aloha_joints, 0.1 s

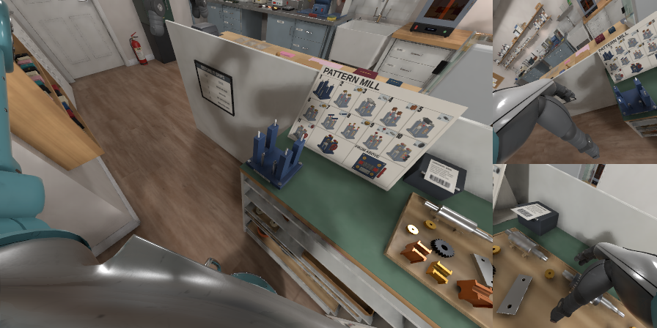R joints 10 57 34 68 69 -81 -11, 400 -642 949, 2 34 -94, 94 -32 -10, 96, tips 15 -12 123, 23 106 124, 6 106 125. L joints 120 48 -57 109 89 -115 59, 413 230 1322, 0 0 -100, -100 0 0, 96, tips 15 12 123, 21 -106 124, 4 -106 125. Torso joints 329. Base. Head 20 52. Camera 132 25 1378, 58 21 -78, 33 -94 0
[2.095, 0.832, -0.992, 1.911, 1.555, -2.004, 1.031, 1.00, 0.015, 0.012, 0.123, 0.021, -0.106, 0.124, 0.004, -0.106, 0.125, 0.168, 0.995, 0.601, 1.191, 1.198, -1.409, -0.188, 1.00, 0.015, -0.012, 0.123, 0.023, 0.106, 0.124, 0.006, 0.106, 0.125, 0.329, 0.000, 0.000, 0.000, 0.341, 0.901]

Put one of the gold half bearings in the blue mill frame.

[2.094, 0.832, -0.993, 1.911, 1.554, -2.004, 1.030, 1.00, 0.015, 0.012, 0.123, 0.021, -0.106, 0.124, 0.004, -0.106, 0.125, 0.003, 1.053, 0.724, 1.179, 1.216, -1.350, -0.265, 1.00, 0.015, -0.012, 0.123, 0.023, 0.106, 0.124, 0.006, 0.106, 0.125, 0.329, 0.000, 0.000, 0.000, 0.341, 0.901]
